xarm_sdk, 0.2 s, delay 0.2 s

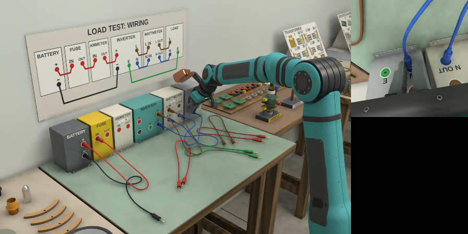R 739 -452 53, 49 -16 -86, 30 95 0, 11. Camera 106 1005 742, 40 -82 -42, -90 -44 0
arm.set_servo_cartesian([738.6, -451.7, 53.2, -179.7, 31.2, 162.7])
arm.set_gripper_position(83)

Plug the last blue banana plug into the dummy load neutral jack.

arm.set_servo_cartesian([753.5, -456.6, 52.9, -179.7, 31.7, 162.7])
arm.set_gripper_position(0)
